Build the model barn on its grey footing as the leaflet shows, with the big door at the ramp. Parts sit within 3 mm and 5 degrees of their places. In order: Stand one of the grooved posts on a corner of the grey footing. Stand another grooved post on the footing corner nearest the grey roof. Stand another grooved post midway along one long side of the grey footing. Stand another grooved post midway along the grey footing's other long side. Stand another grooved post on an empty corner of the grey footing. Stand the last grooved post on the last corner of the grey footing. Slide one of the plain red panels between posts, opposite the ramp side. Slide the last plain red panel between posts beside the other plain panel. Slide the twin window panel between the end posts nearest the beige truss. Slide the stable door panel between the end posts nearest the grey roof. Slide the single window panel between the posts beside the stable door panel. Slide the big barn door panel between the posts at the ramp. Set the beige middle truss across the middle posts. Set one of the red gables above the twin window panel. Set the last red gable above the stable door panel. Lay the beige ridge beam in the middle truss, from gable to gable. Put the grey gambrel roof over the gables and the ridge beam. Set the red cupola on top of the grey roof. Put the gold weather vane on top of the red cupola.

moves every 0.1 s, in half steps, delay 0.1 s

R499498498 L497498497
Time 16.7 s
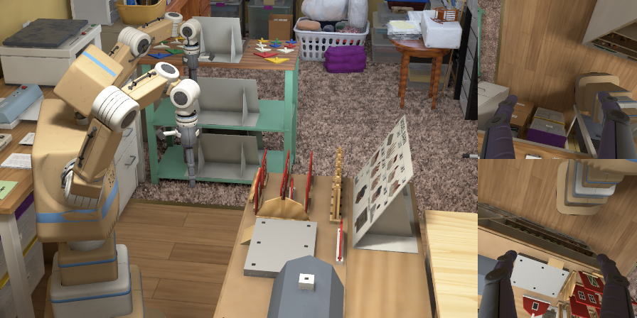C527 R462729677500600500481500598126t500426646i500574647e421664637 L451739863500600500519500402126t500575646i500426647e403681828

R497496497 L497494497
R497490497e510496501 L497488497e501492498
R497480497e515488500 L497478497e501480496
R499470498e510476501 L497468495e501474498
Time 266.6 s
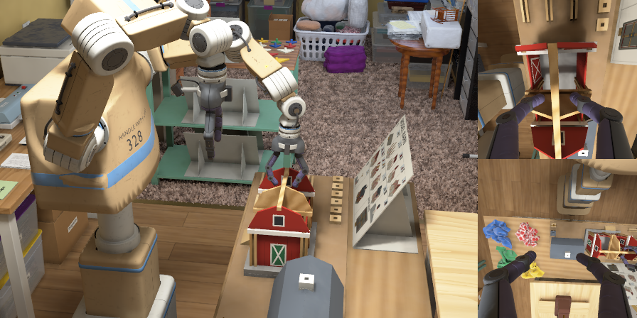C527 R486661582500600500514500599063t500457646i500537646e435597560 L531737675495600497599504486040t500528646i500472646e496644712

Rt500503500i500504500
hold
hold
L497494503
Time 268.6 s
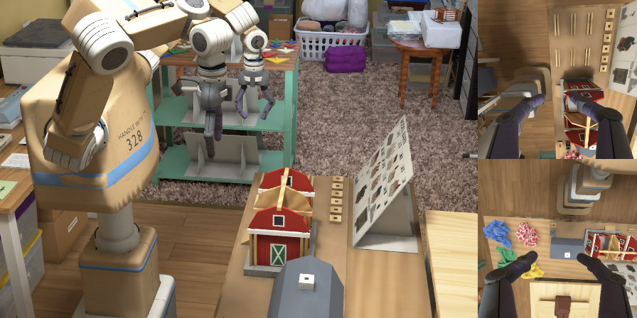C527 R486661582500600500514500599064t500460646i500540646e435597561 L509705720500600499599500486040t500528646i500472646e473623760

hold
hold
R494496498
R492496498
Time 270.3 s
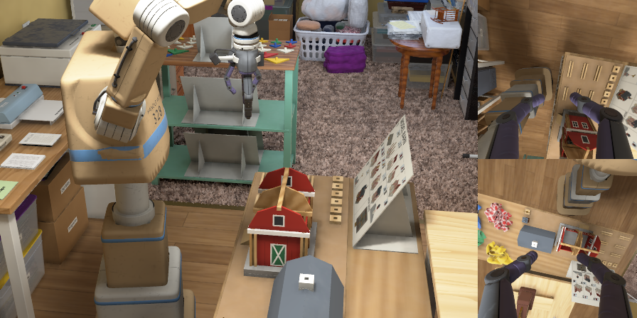C527 R504660636500600500493500600064t500460646i500540646e459597603 L499705776500600500600500507040t500528646i500472646e456622806

B501513511
R497500489
hold
hold
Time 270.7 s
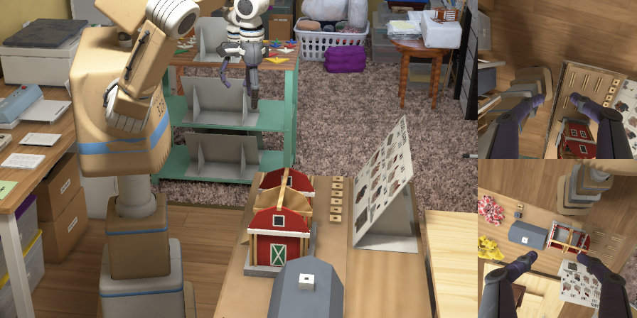C527 R507660646500600500488500599064t500460646i500540646e463597611 L495704786500600500599500511040t500528646i500472646e451622814

hold
hold
hold
hold
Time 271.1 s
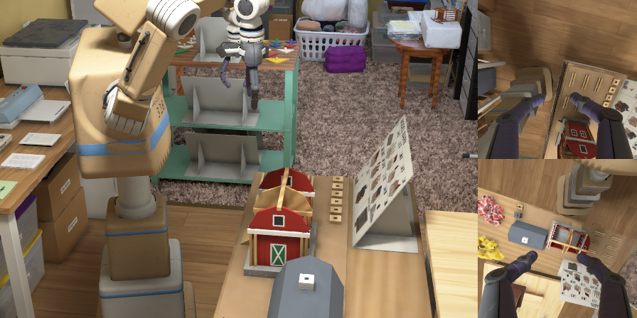C527 R507660647500600500488500599064t500460646i500540646e463597613 L495705786500600500599500511040t500528646i500472646e451623815

hold
R505520485500492500500e505504489
R514544475500482500500e512512472
R522566463500474500500e525526459
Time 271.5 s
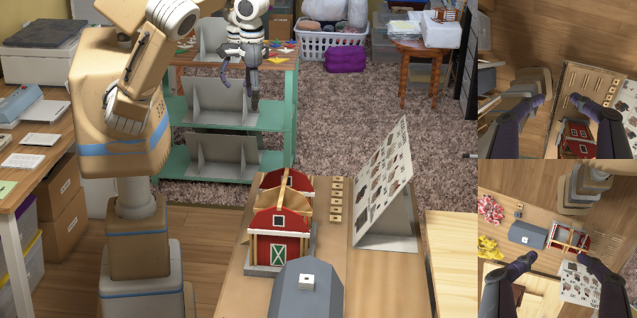C527 R507662646500600500486500599064t500460646i500540646e463597612 L495705786500600500599500511040t500528646i500472646e451622815

R526578454501468498500e533534453
R527586450501466498500e539542451
R527584452500466500500
R527586452500464500500
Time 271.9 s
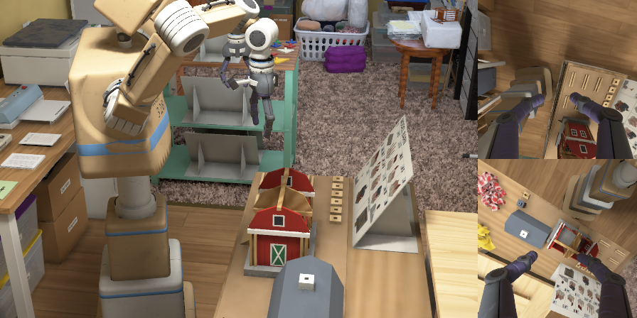C527 R513679637500600500464500593064t500460646i500540646e469604602 L495705786500600500599500511040t500528646i500472646e451622815

R529586452501466498500
R528584454501466498500e537556465
R528584454501466498500e539564466
R529584452501466498500e536568469
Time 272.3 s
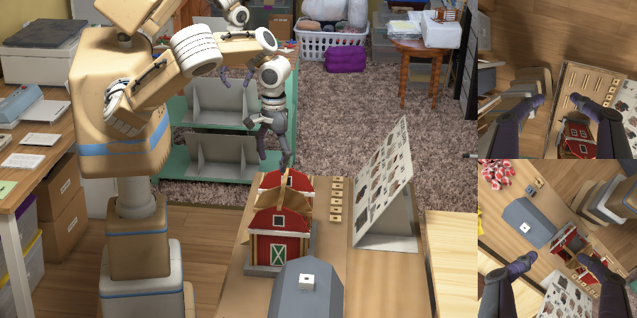C527 R521700626499600500438499579064t500460646i500540646e479618592 L495705786500600500599500511040t500528646i500472646e451622815

R529586450499466498500e533566474
R529582452499466498500e530568477
R529584452501466498500e527572479
R529586452501466498500e524574482
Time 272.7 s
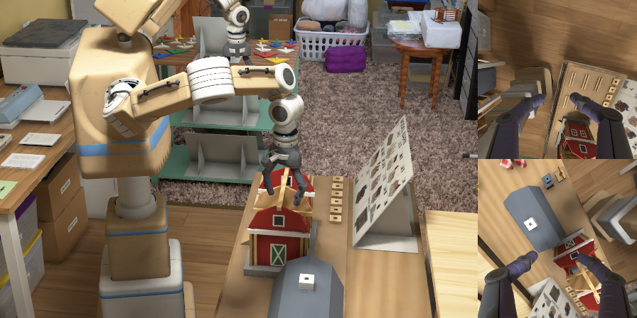C527 R527717617499600500422499563064t500460646i500540646e484629588 L495705786500600500599500511040t500528646i500472646e451622815

R528582454499466498500e521564492
R529584452499464498500e522570496
R531586453499464498500e521574500
R528584454499466498500e519572506
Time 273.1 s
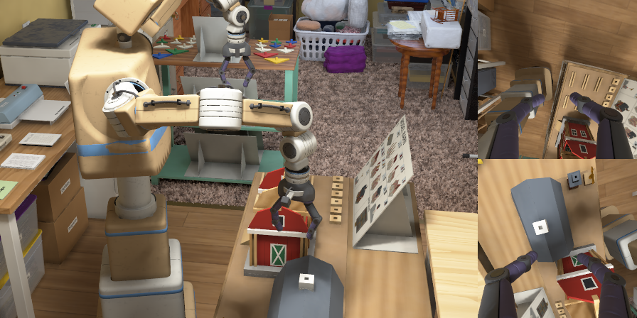C527 R533736606499600500408499540064t500460646i500540646e489644585 L495704786500600500599500511040t500528646i500472646e451622815

R528578456501468496500e517566513
R523564465501474496500e515556513
R515542477499482498500e514544517
R507520490499490498500e511522512
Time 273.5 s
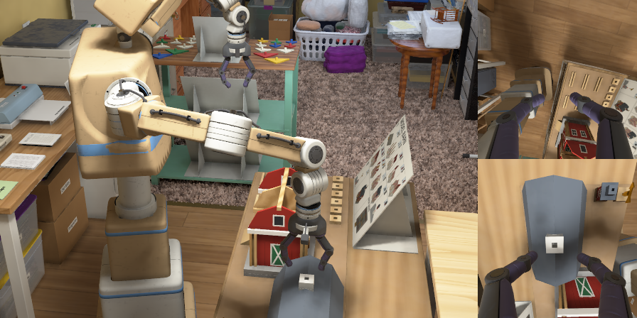C527 R539754597499600501402499518064t500460646i500540646e492658587 L495704786500600500599500511040t500528646i500472646e451622815

R501504498
hold
hold
hold
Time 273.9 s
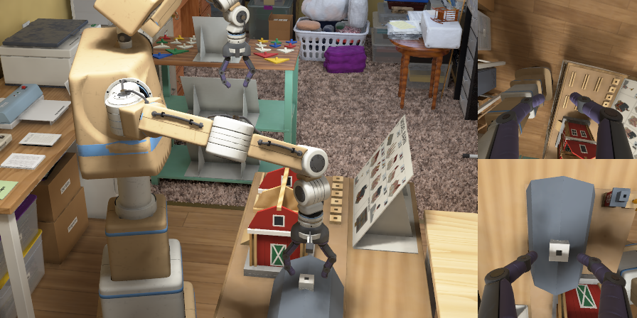C527 R541757595500600500401500514064t500460646i500540646e493660587 L495705786500600500599500511040t500528646i500472646e451623815

hold
R497496503
R498496506
hold
hold
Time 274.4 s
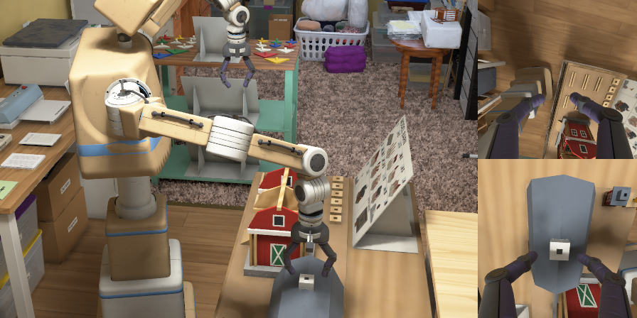C527 R541757596500600500401500514064t500460646i500540646e493660588 L495705786500600500599500511040t500528646i500472646e451623815

hold
R492510498500502500500t500505500i500495500
R487524496
R488530497t500505500i500495500
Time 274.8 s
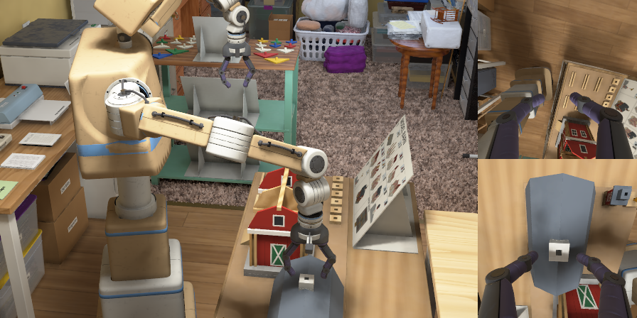C527 R540759596500600500401500515059t500462646i500538646e493661588 L495705786500600500599500511040t500528646i500472646e451622815

R494526500500500500500t500505500i500495500
R498514501t500505500i500495500
Rt500505500i500495500
Rt500505500i500495500
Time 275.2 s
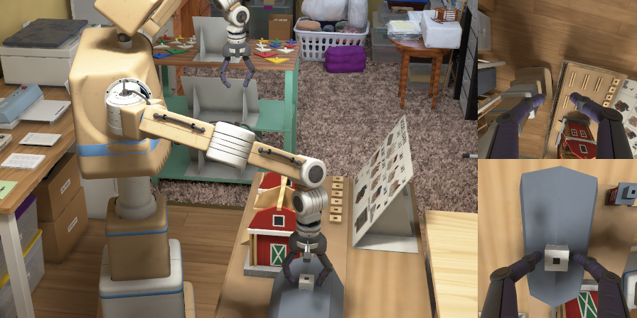C527 R540764595500600500401500515047t500468646i500532646e493664588 L495705786500600500599500511040t500528646i500472646e451623815

Rt500505500i500495500
Rt500506500i500495500
Rt500506500i500495500
Rt500501500i500495500
